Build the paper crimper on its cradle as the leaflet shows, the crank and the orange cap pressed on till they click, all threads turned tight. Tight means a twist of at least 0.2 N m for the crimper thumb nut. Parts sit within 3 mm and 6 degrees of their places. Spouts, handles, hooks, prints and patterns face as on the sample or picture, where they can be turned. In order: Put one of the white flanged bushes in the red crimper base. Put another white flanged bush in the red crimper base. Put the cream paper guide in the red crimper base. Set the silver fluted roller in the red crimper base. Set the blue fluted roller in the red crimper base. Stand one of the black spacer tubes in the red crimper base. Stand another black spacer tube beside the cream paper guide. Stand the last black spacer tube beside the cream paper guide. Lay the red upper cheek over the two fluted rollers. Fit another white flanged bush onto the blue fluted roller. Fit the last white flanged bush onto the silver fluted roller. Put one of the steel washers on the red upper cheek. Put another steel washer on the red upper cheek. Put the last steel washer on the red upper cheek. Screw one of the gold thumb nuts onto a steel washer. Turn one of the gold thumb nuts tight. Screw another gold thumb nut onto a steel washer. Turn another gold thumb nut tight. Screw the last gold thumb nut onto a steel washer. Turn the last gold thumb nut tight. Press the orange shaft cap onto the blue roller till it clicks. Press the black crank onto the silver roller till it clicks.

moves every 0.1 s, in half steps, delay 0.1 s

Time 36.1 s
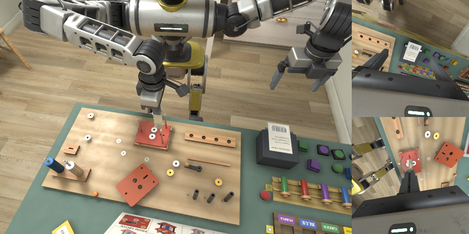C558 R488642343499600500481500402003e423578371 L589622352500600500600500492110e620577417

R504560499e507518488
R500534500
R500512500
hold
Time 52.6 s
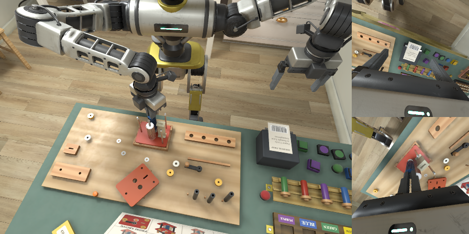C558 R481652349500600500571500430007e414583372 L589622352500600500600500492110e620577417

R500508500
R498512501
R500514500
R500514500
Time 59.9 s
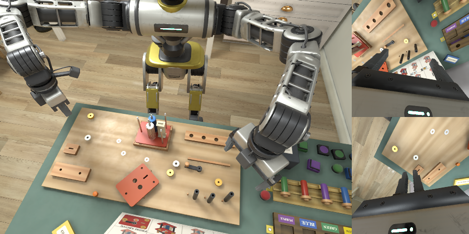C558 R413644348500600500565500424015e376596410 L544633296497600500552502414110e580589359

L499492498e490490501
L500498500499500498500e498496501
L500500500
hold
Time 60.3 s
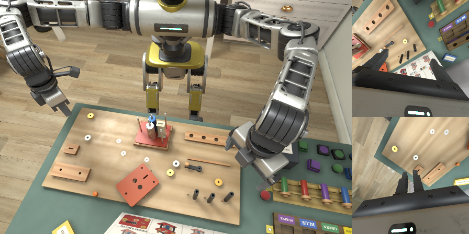C558 R413644348500600500565500424015e376595410 L544631296500600500551500414110e577586359

hold
L499498488
L495502474
L492538463
L491578459
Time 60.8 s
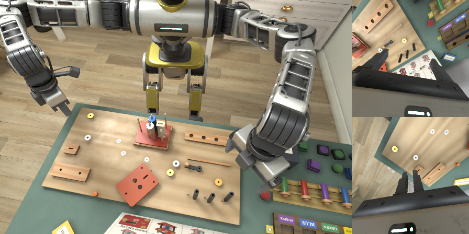C558 R413644348500600500565500424015e376595410 L544631293500600500551500414110e574587358

L495596466
L496592476498500501460
L499578488498500501460
L498564494500500500460e501524498
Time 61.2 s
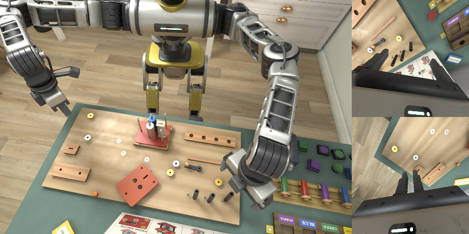C558 R413644348500600500565500424015e376595410 L542651286500600500551500414083e569600353

L501538498500500500462
hold
hold
hold
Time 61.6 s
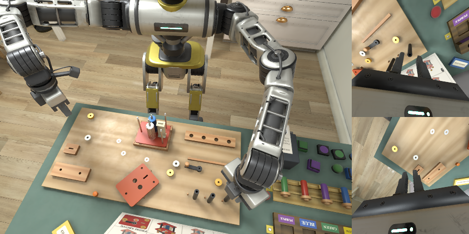C558 R413644348500600500565500424015e376595410 L543658286500600500551500414032e569601353

hold
hold
L498514501500500500491
L496526501
L499530502
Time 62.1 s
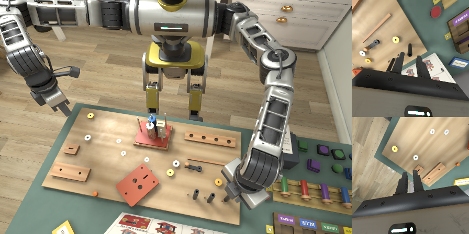C558 R413644348500600500565500424015e376595410 L542660286500600500551500414023e569602352

L500526500
L500524500
L498520501
L500512500
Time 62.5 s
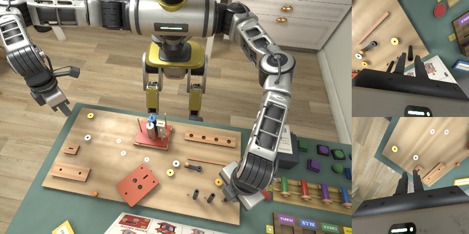C558 R413644348500600500565500424015e376595410 L542665286500600500551500414023e570605352

hold
hold
L500500500500500500477
hold
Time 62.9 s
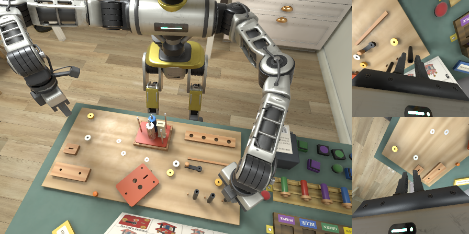C558 R413644348500600500565500424015e376595410 L542666286500600500551500414023e570605352

hold
hold
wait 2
L500480500
L499458502
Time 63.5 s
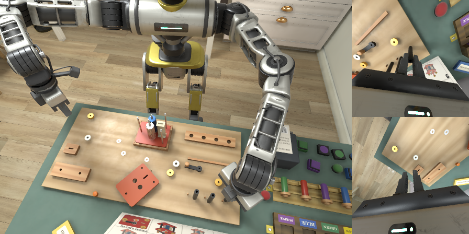C558 R413644348500600500565500424015e376595410 L542666286500600500551500414013e570605352

L489436507500508500500
L480428518500518500500e502458508
L458434536500522500500e509454512
L440448552500524500500e509460510
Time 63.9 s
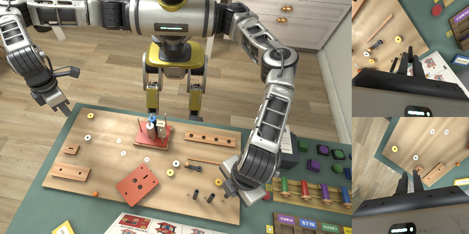C558 R413644348500600500565500424015e376595410 L540655287500600500545500411013e570599353

L426458562500524500500e507466511
L424462564502524499500e498470509
L424464564502524501500e489472507
L424464562501524502500
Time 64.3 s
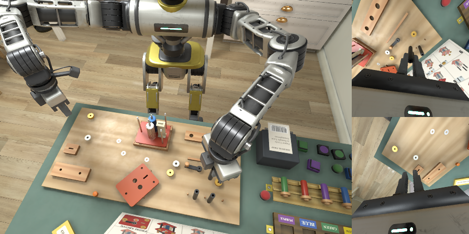C558 R413644348500600500565500424015e376595410 L526645300500600500529500404013e571591356

L424464562500522500500
L422464565500522500500
L424466564502524499500
L424464562502524499500e463472508
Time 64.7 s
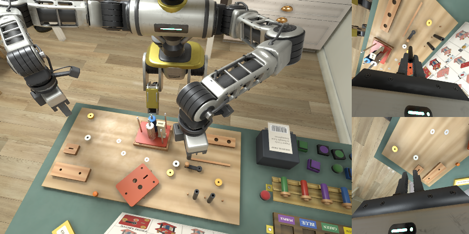C558 R413644348500600500565500424015e376596410 L509637313500600500512500401013e567586357

L424464562501524502500
L424464564501522502500
L424464564502522499500
L424464562500524500500
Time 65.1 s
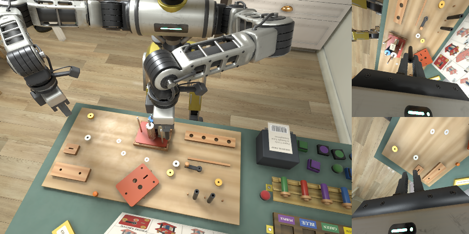C558 R413644348500600500565500424015e376595410 L491628329500600500493500400013e555580358

L424468564500524500500e442478516
L426476564501526502500e442480516
L432502556501528502500e449496510
L444532544501530502500e459512501
